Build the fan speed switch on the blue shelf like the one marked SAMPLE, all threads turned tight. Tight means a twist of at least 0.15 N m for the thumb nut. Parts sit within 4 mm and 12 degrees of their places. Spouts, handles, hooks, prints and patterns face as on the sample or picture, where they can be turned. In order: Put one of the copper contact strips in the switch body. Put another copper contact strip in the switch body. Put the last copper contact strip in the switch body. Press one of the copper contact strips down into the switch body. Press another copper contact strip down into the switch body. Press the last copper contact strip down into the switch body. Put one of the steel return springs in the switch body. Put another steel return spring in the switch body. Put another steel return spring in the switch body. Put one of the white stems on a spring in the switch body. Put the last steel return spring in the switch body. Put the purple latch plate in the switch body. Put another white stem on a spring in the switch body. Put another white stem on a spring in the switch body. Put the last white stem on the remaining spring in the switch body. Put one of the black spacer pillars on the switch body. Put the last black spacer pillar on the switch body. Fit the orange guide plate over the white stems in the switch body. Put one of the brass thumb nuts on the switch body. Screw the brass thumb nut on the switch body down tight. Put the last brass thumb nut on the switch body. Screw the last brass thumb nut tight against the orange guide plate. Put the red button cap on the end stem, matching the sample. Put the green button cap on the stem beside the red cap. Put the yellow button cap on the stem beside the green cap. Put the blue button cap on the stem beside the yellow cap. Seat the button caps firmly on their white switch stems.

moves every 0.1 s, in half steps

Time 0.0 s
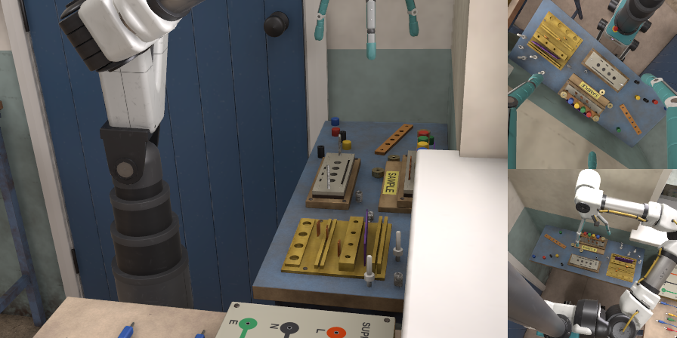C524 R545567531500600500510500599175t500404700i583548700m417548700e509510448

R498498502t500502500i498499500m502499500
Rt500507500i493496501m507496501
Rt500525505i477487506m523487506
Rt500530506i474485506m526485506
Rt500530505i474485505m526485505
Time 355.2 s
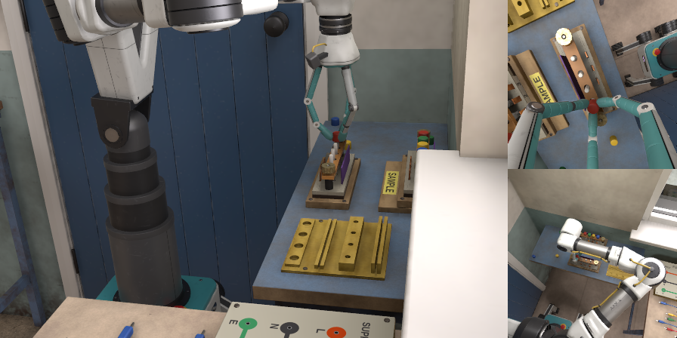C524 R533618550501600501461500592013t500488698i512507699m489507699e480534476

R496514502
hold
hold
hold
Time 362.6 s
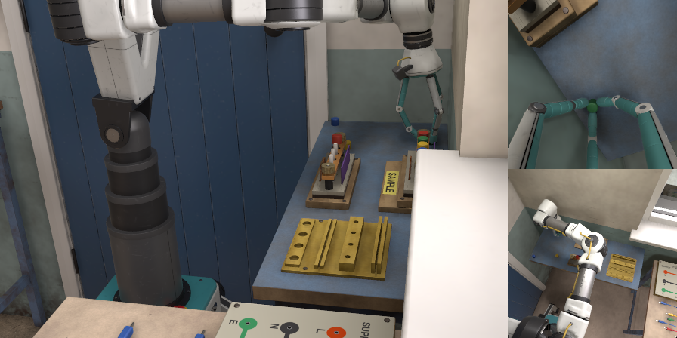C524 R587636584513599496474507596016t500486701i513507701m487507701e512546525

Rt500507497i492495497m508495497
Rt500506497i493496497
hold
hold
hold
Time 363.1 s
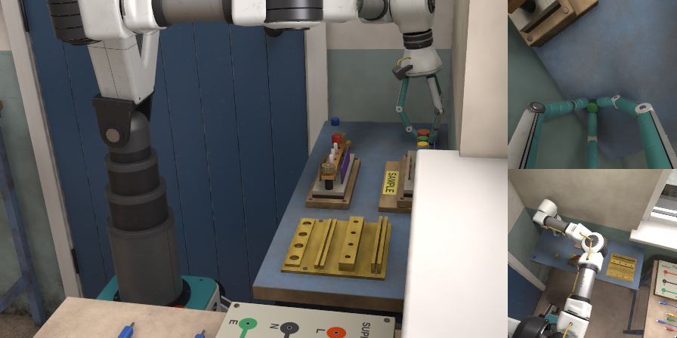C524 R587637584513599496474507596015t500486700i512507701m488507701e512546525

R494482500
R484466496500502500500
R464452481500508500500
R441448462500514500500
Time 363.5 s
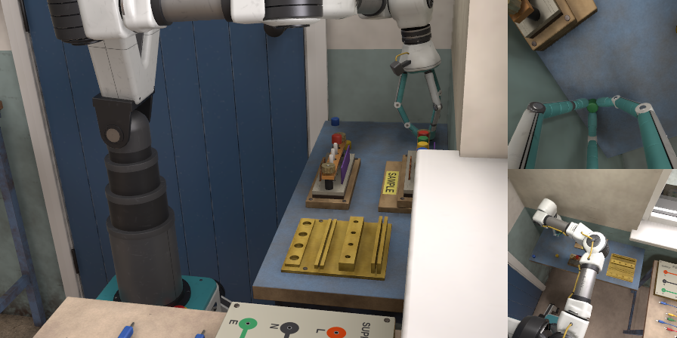C524 R586634584513599496475507597015t500487700i512507701m488507701e511544522

R417448444502522500500
R402446429502526502500e455454399
R392448423502530502500
R388446421500530504500
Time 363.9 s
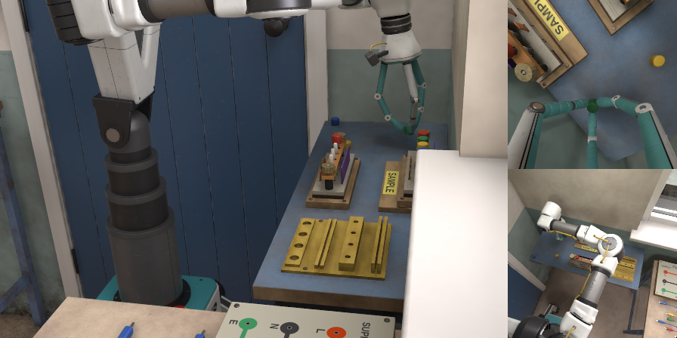C524 R571625573513599495488506599015t500487700i512507701m488507701e504537506

R386450421500530504500
R386448419500530504500
R386448419500532502500e422466406
R386448419500532502500e416466410
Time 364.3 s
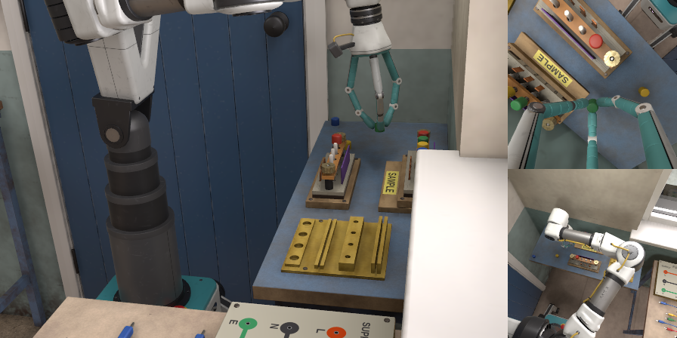C524 R553617560511599494505506600015t500487700i512507701m488507701e493531490

R390450423500530504500e414468416
R396456427500528504500
R414476440500524504500
R431498454500518502500
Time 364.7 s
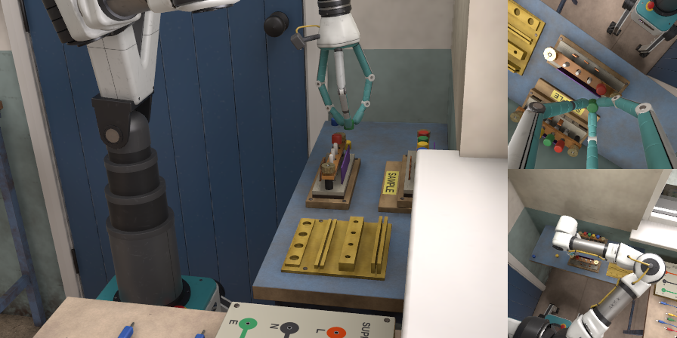C524 R537610547509599493521505598015t500487700i512507701m488507701e479527477

R457520471500512502500
R474532485
R488528496
hold
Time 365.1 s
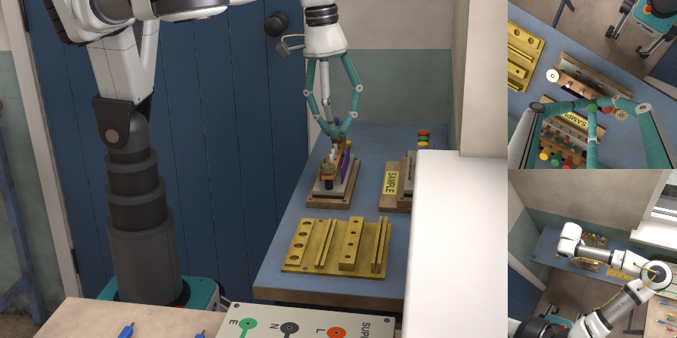C524 R531614543508599492526505597015t500487700i512507701m488507701e475529473

R498506502
hold
hold
hold
R498500502500500498500
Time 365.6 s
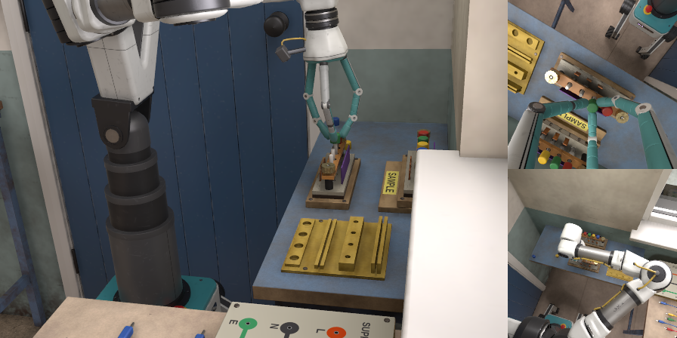C524 R531615543508599492526506596015t500487700i512507701m488507701e476530473

R498502502500500496500
R498504502
hold
R500502502
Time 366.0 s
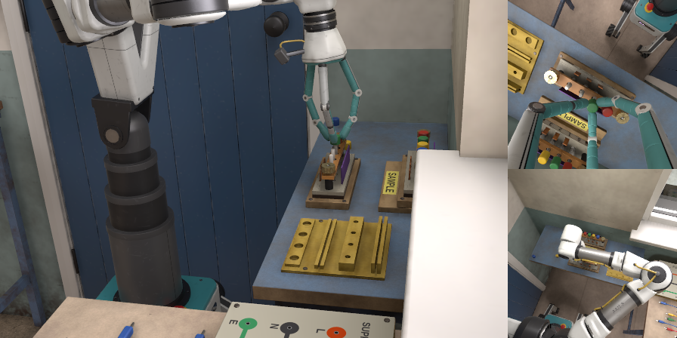C524 R531616543509599492526505597015t500487700i512507701m488507701e475531473

R500502502
R500504502
R498504502
hold
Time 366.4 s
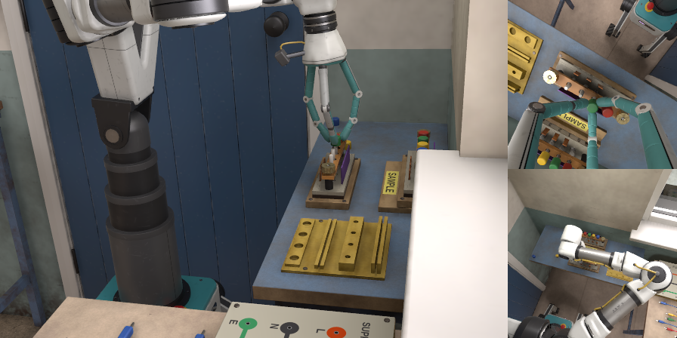C524 R531616543510599492526505597015t500487700i512507701m488507701e475531473

hold
hold
Rt500493500i505503500m495503500
Rt500494499i507504500m493504500
hold
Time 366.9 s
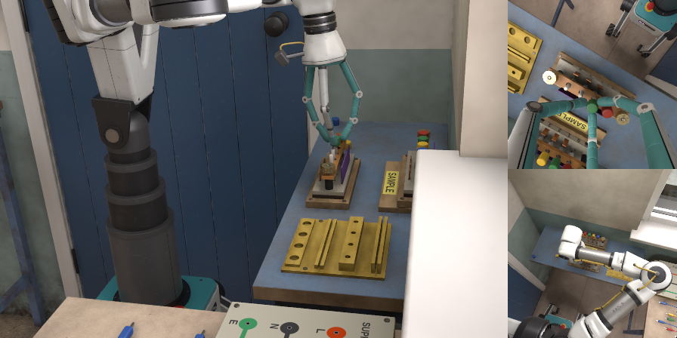C524 R531617543510599492526505597019t500484699i514508700m486508700e475531473

Rt500496500
Rt500498500i500500499m500500499
Rt500499501i498499499m502499499
hold
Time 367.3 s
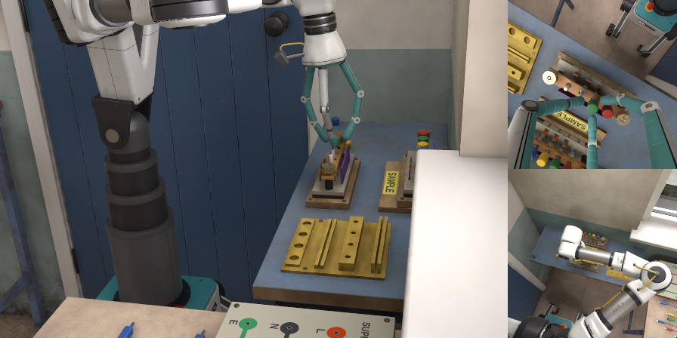C524 R531617543510599492526505596030t500479699i519511700m481511700e475531473

Rt500501501
Rt500501500
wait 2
R500482502500498500500
R500464502502490502500
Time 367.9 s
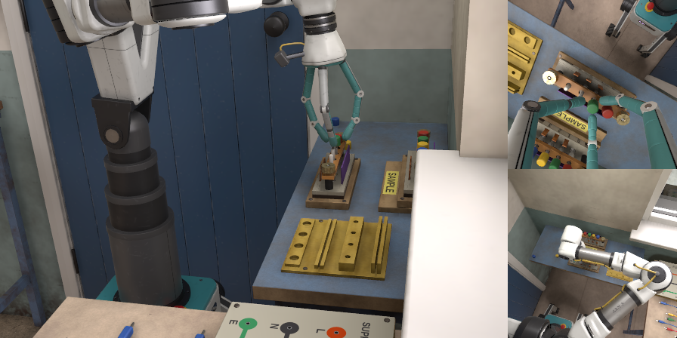C524 R531617543509599492526505597027t500480700i517510700m483510700e475531473

R500452502504472508500
R500454500506452514500e486480494
R502466500508448516500
R502480500506454512500
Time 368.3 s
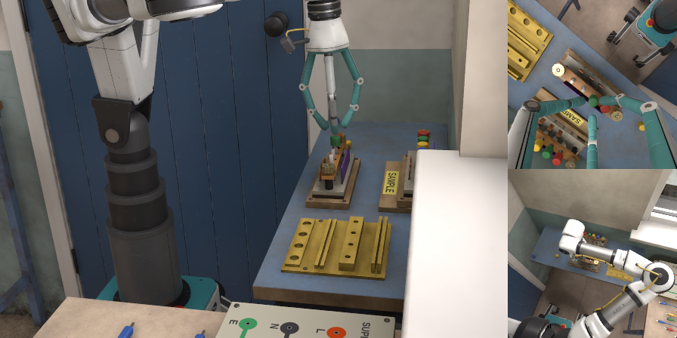C524 R531610543505600497506503600027t500480700i517510700m483510700e474528472

R500498502506464510500
R500510502504472508500
R500512502502482506500
hold
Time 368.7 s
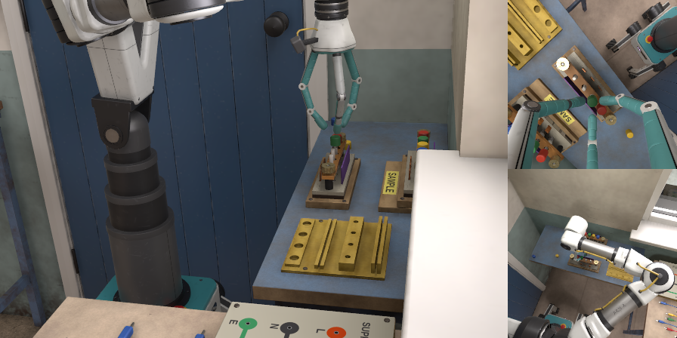C524 R531610543501600500489500599027t500480700i517510700m483510700e474529472

R498502502500496500500
hold
R498498502
hold
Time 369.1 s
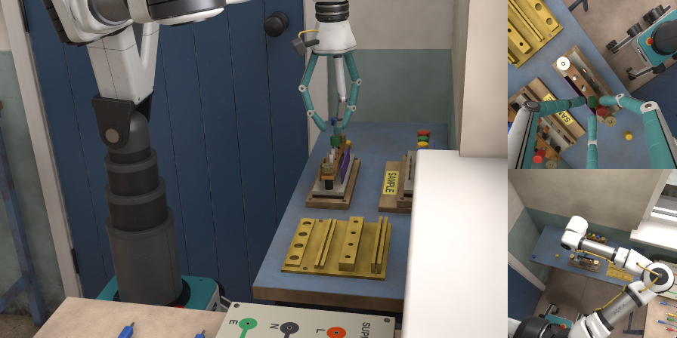C524 R531611543500600500487500599027t500480700i517510700m483510700e474530472

hold
R498500504
R498504504
R498510504
R498514504
R498518502
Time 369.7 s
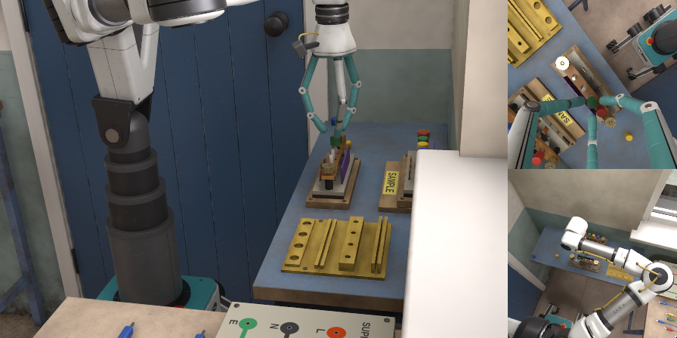C524 R531613543500600500487500599027t500480700i517510700m483510700e474530472

R498518502
R500518502
R500516502
hold
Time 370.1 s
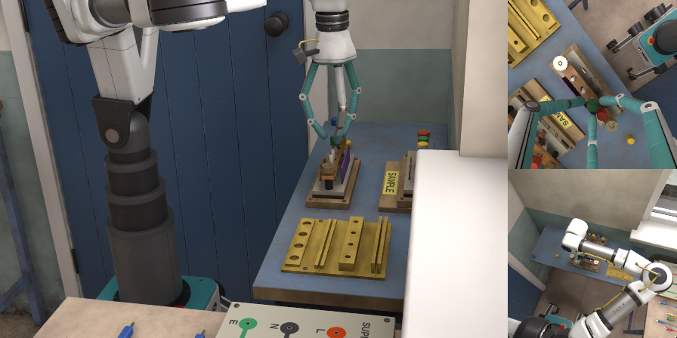C524 R531616543500600500487500599027t500480700i517510700m483510700e475532472

hold
hold
hold
Rt500505500i495497500m505497500
hold
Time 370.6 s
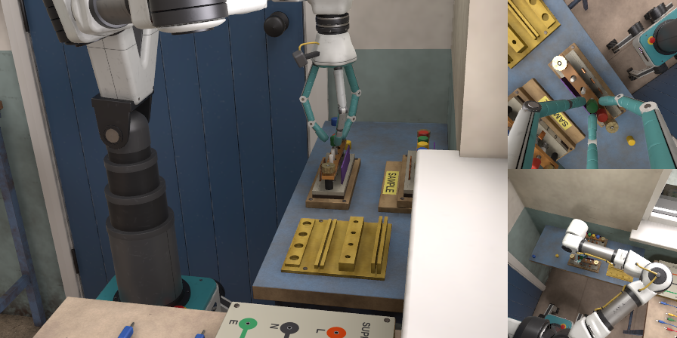C524 R531617543500600500487500599022t500483700i515509700m485509700e475533472

Rt500505500i495497500m505497500
Rt500505500i495497500m505497500
Rt500501499i498499499m502499499
Rt500508497i489494496m511494496
Rt500515494i480489491m520488491
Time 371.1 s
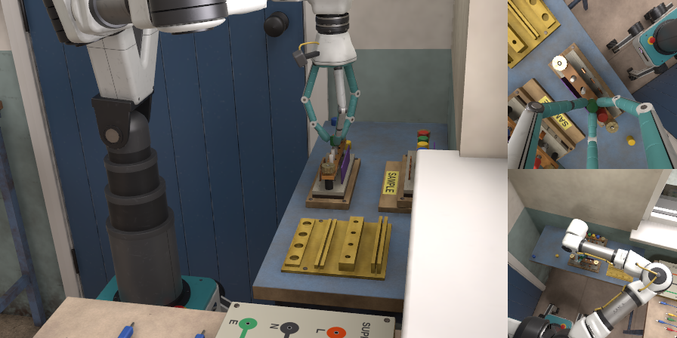C524 R531616543500600500487500599016t500486699i512507700m488507700e475533472

Rt500520492i475486488m525485488
hold
Rt500518494
Rt500517494i476485488
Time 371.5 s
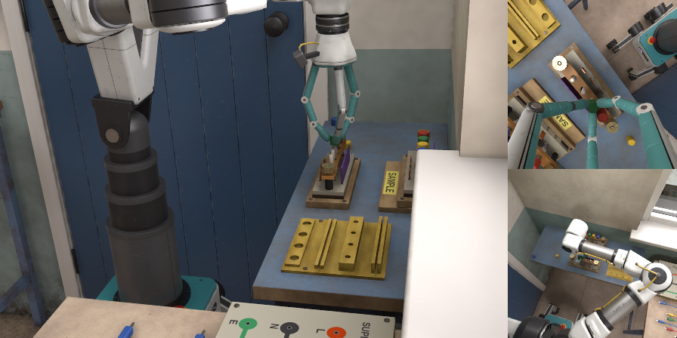C524 R531617543500600500487500599014t500488698i511507699m488507699e475533472

hold
hold
R498502502
R498506502
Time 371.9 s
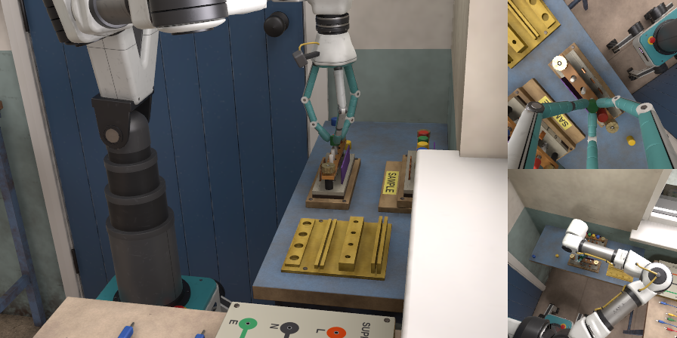C524 R531617543500600500487500599014t500487698i511507699m488507699e475533472

R498508502
R498510502i476486489m525487489
R498514502
R498516502
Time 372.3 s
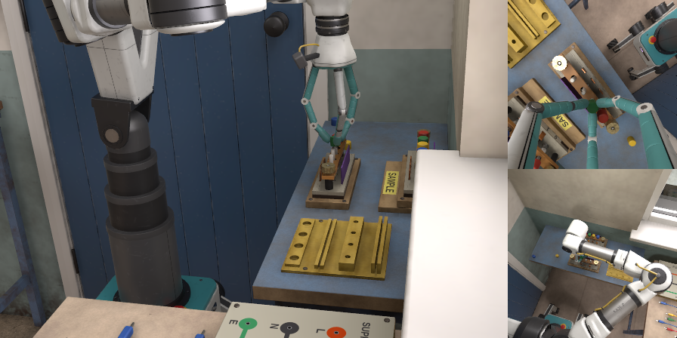C524 R531617543501600500487500599013t500487698i511507699m489507699e475533472

R498520502
R498520502
R498520502
hold
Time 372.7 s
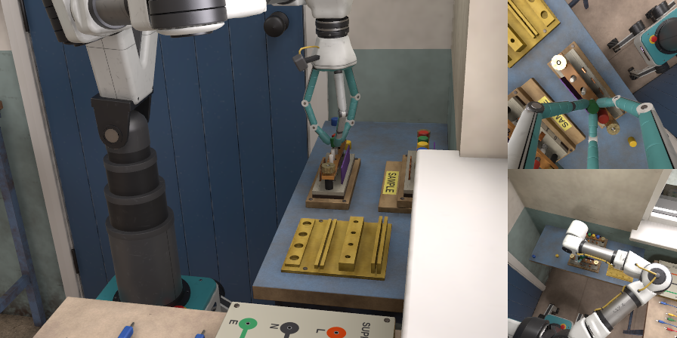C524 R531618543501600500487500599013t500488698i512507699m489508699e475534472

hold
R496518502
R496518502
R496518502
hold
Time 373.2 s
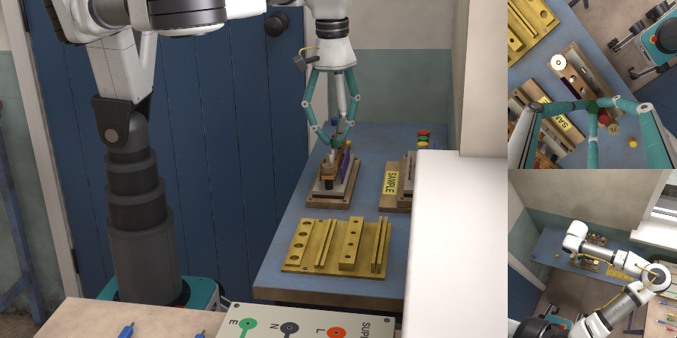C524 R531619543501600500487500599013t500488698i512507699m489508699e475534472

hold
R496518502
R496520502
hold
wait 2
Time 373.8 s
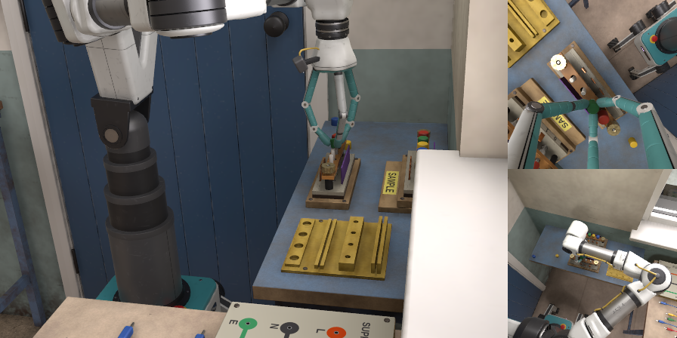C524 R531619543501600500487500599013t500488698i512507699m490508699e475534472

R496514502t500513496i481489493m517489493
R496510502t500504499i493496498m506496498
R496506502t500499500i501500500m499500500
R496502504t500499500i501501500m499501500
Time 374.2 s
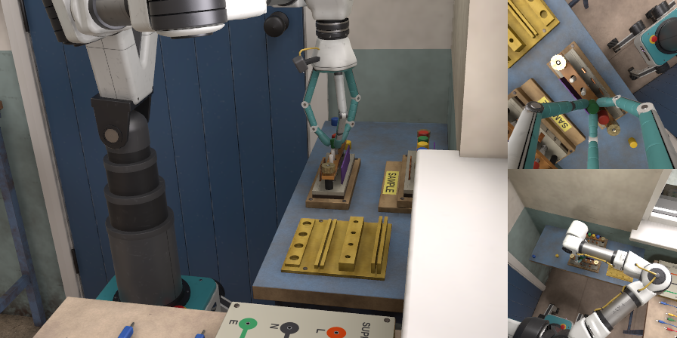C524 R531619543501600500487500599015t500487698i513507699m489508699e475534472

R496500504t500498500i501501500m499501500
R496498504t500498500i502501500m499501500
R496496504t500497500i503501500m498501500
Rt500497500i502501500m498501500
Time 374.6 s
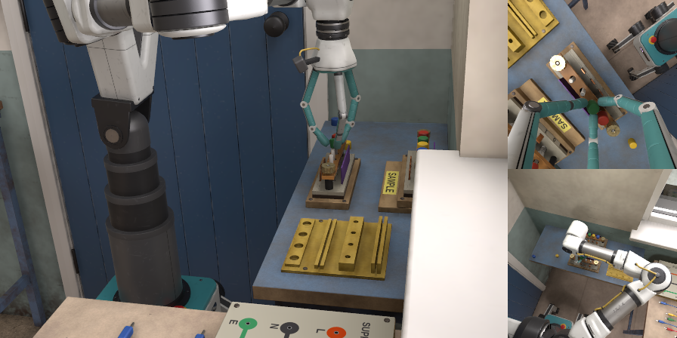C524 R531619543500600500487500599019t500485698i515508699m487510699e475534472

Ri502501500m497501500
Rt500498501i501501500m497500500
Rt500498501
Rt500498501
R500496502e496494498
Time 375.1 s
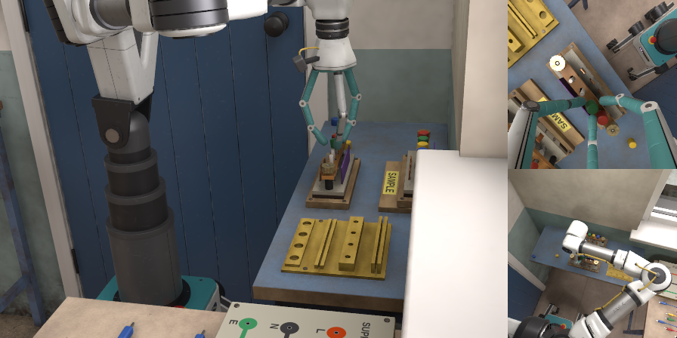C524 R531619543500600500487500599027t500481699i517510699m483510699e475534472

R500484502m499500500
R500468506
R502452518500504500500
R507446534500508500500
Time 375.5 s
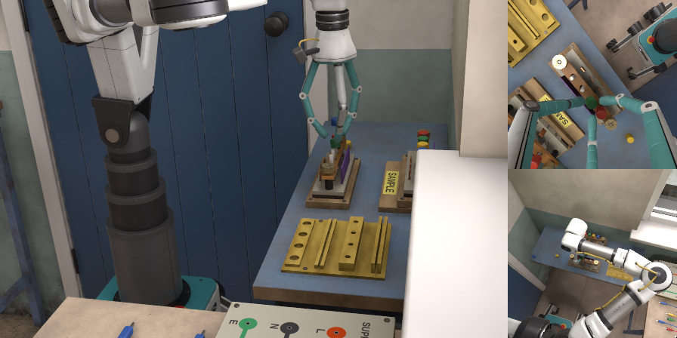C524 R531614545500600500488500599027t500480699i517510699m482510699e475531473

R514464560500516500500
R522486585500522500500e559484556
R525510607500528500500e574490572
R529524619500532500500
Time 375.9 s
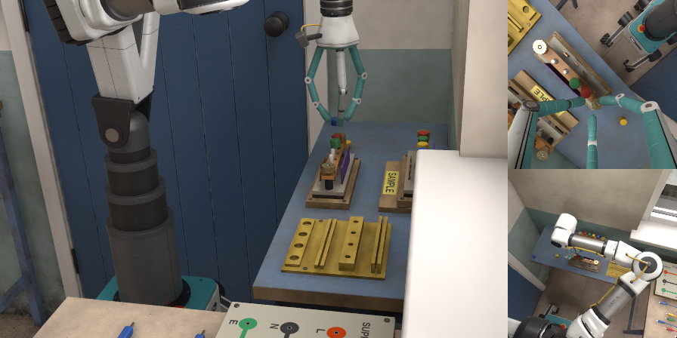C524 R534611555500600500498500600027t500480699i517510699m482510699e483528480

R531534627500534500500
R533538627500534500500
R529544619500530500500
R523552605500526500500e560528582
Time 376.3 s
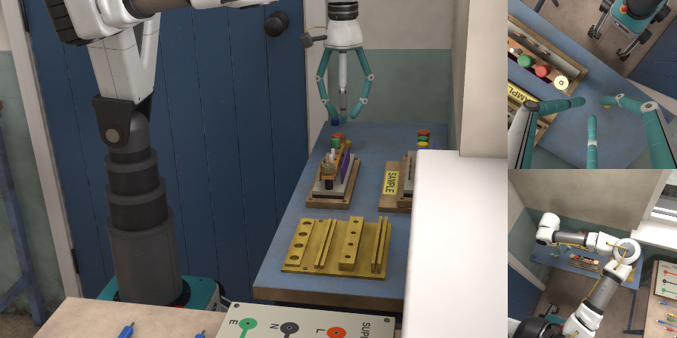C524 R540618577499600499518501598027t500480699i517510699m482510699e497530496

R518560576500520498500e544530563
R511564552502514498500
R505560528
R502550514
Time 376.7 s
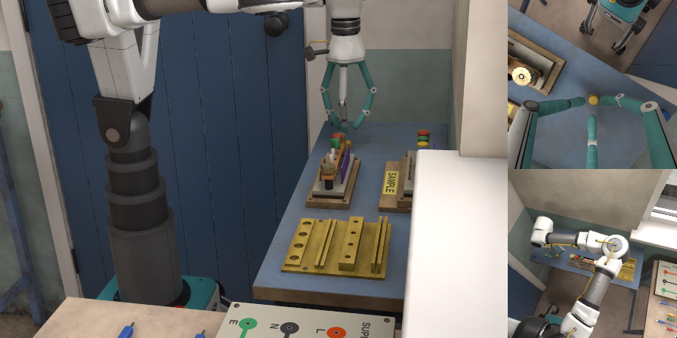C524 R542627585499600500525501597027t500480699i517510699m482510699e503535504

R500532506
hold
hold
hold
hold
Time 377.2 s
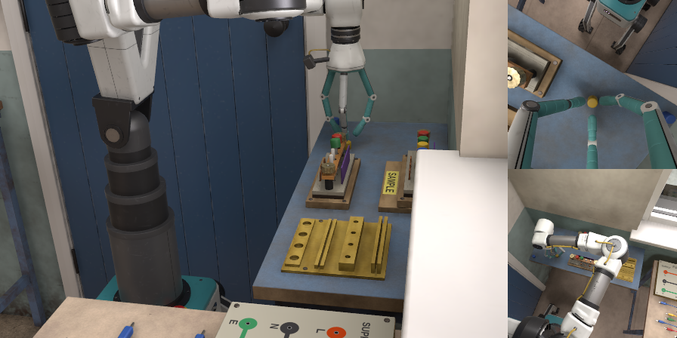C524 R542632585500600500525500597027t500480699i517510699m482510699e503537505

R498508502
R496518504
R496526504
R498528502
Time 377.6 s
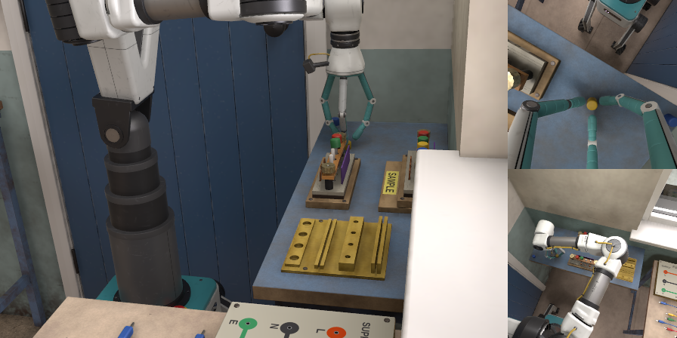C524 R542634585500600500525500597027t500480699i517510699m482510699e503539505

R498520502
hold
hold
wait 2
Rt500506500i494497500m506496500
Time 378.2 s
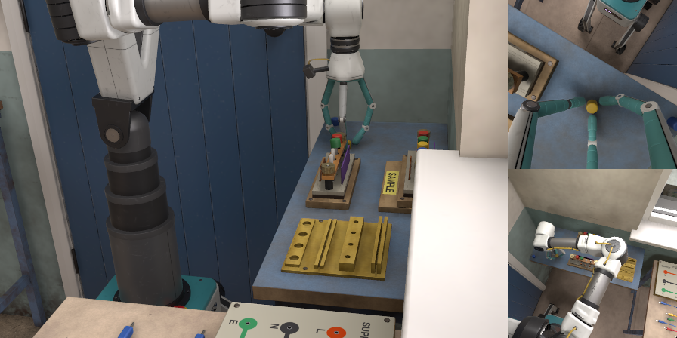C524 R542637585500600500525500597027t500480699i517510699m482510699e504541505

hold
hold
Rt500502500m503499500
Rt500504501i497498500m504498500
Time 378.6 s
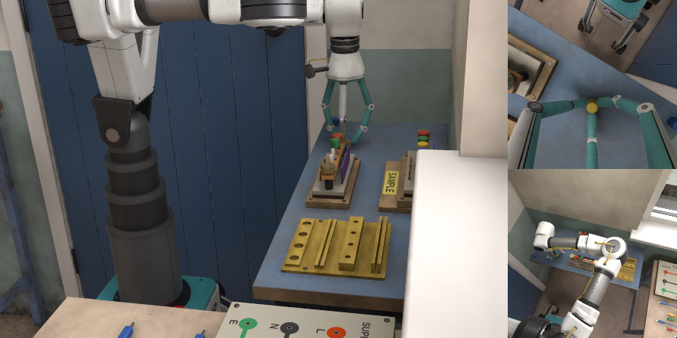C524 R542637585500600500525500597018t500485699i513508700m487507700e504541505

Rt500505501i495497499m506497500
Rt500506500i494496498m507496499
Rt500506499i493496498m508495498
Rt500506497i492495496m509494496
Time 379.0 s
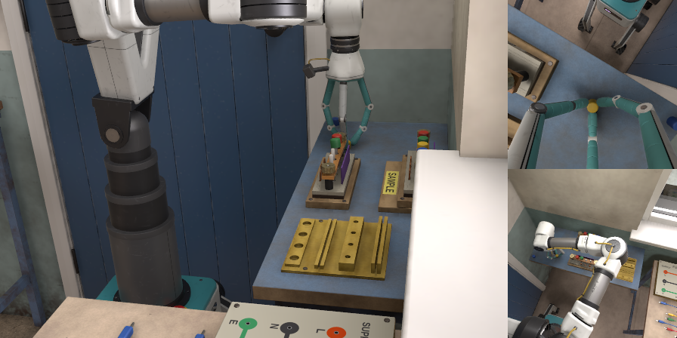C524 R542636585500600500525500597016t500487701i513507700m488508701e504540505

Rt500504497i491495496m508494496
hold
hold
hold
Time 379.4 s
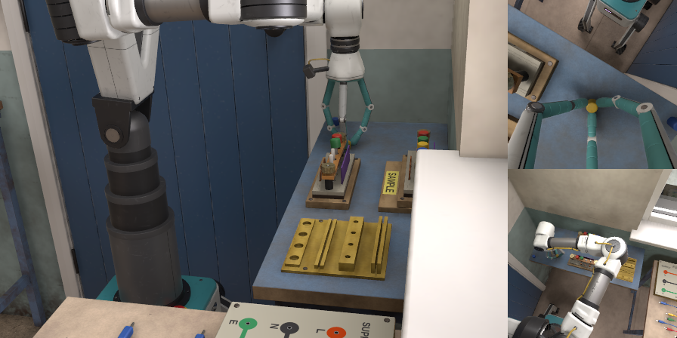C524 R542637585500600500525500597015t500486700i512507699m488506700e504541505

R500482502
R498462500498502500500
R496430492e488460488
R493408480500506500500e479442477
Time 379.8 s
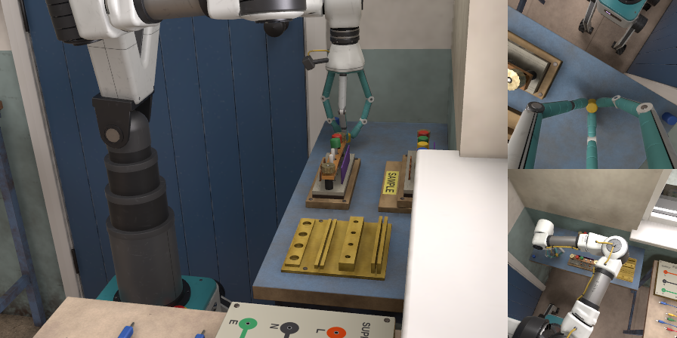C524 R542632585500600500526500597015t500486700i512507699m488506700e503538504

R487398456500512500500e463442453
R480400429500518500500e450446437
R473418403500522502500e434458416
R467436383500528500500e420470404
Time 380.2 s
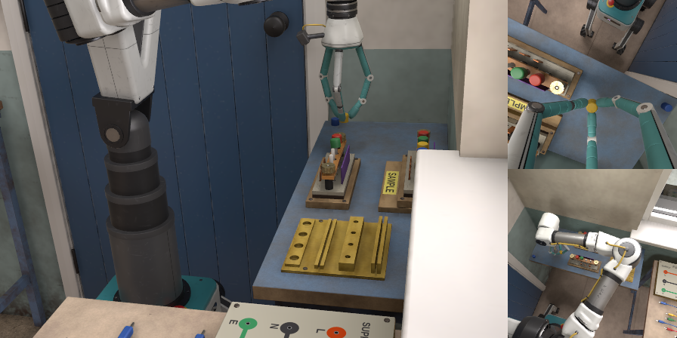C524 R539616573500600500535500594015t500486700i512507699m488506700e496529495

R463454371500530502500e413484400
R462464365498532502500e405490397
R464470365498532502500e403494403
R463474371498530500500e400500415
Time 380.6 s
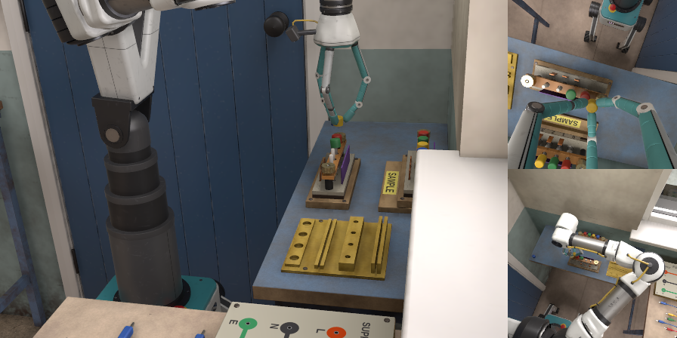C524 R533610551500600500551500586015t500486700i512507699m488506700e481526479

R469492391498526500500e414510430
R474512415498520500500e433518444
R483530448498514502500e463522469
R491536472e480520481
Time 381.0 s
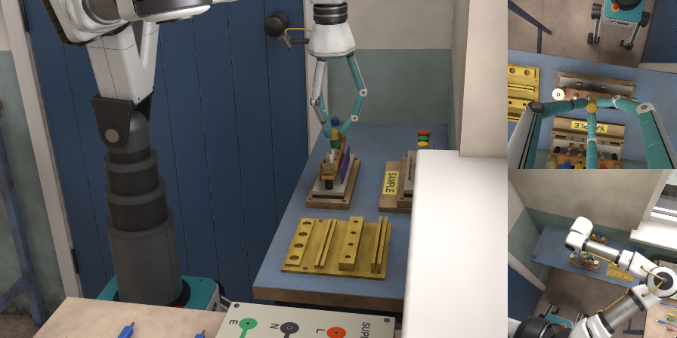C524 R529612538500600500560500580015t500486700i512507699m488506700e470528470

R496528490
R498516498
hold
hold
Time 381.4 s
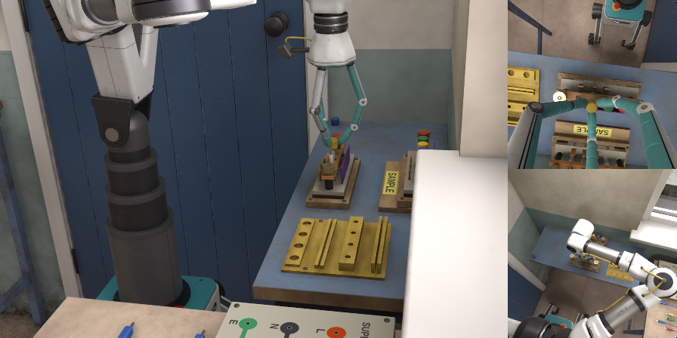C524 R529615537499600499561501580015t500486700i512507699m488506700e469529469

hold
R500502502502500498500t500503499i497498499m505498498
R500504502t500510496i488493495m514493494
R500504502t500518494i479488491m523488490
R498504504t500520492i475486488m526485488
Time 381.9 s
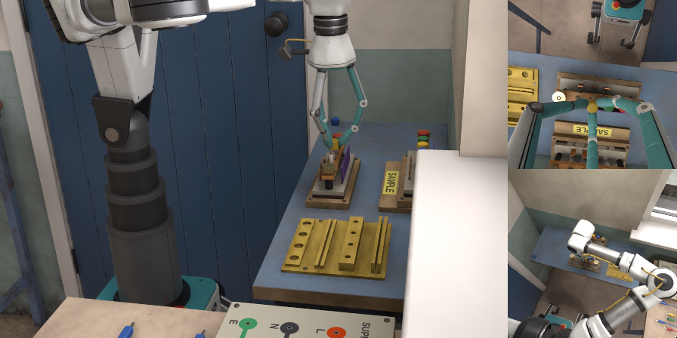C524 R530616537500600500561500580014t500487699i512506699m489507699e469530469

R498506504
R498506504t500518493i474486488m525484488
R498508502t500517494
R500508502i474487489
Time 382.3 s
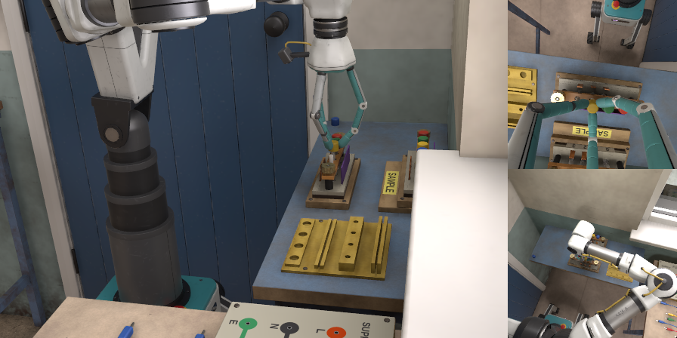C524 R529617537500600501561499580013t500488698i512506699m488507699e469531469

R498510502
R498512502
R498514502
R498516500
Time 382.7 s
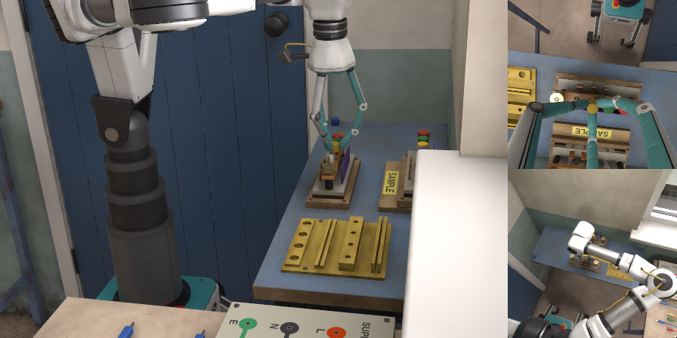C524 R530617537501600501561499580013t500488698i511507699m488507699e469531469

R498518500
R498520500
hold
hold
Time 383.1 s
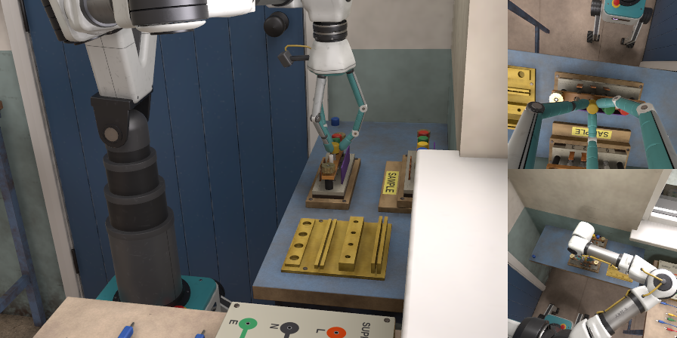C524 R530618537501600501560499580013t500488698i511507699m488507699e469532469

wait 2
R496518502
hold
R496518502t500518494i476486490m525485489
hold
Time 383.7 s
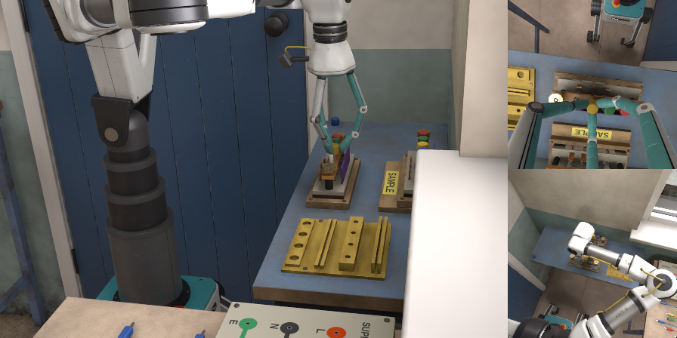C524 R530619537501600501561499580013t500488698i511507699m488507699e469532469

hold
hold
R498516502
R498518502
hold
